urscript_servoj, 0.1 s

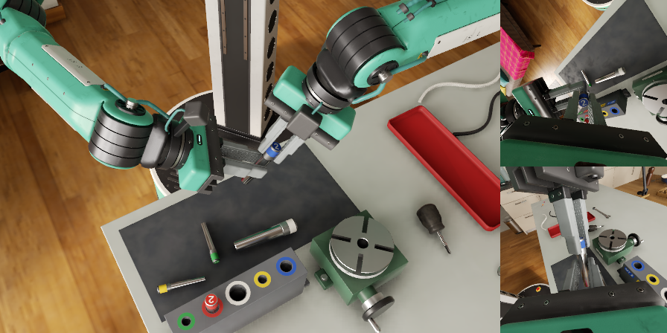R joints 74 -6 -77 63 -59 63 -65, 536 296 178, -43 75 -50, 87 50 0, 16. L joints 114 76 -111 118 106 -62 39, 523 318 210, 23 -42 -88, 5 91 -42, 17. Torso joints 649. Camera 937 444 785, -53 -21 -82, -37 93 0
servoj([1.2985, -0.0998, -1.3362, 1.0950, -1.0236, 1.1021, -1.1401]) # right
rq_move(217) # right
servoj([1.9889, 1.3217, -1.9369, 2.0665, 1.8547, -1.0874, 0.6793]) # left
rq_move(215) # left
set_torso([0.649])

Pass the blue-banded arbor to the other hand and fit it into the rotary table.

servoj([1.2996, -0.1007, -1.3364, 1.0956, -1.0231, 1.1021, -1.1375]) # right
rq_move(168) # right
servoj([1.9884, 1.3216, -1.9371, 2.0666, 1.8534, -1.0858, 0.6808]) # left
rq_move(254) # left
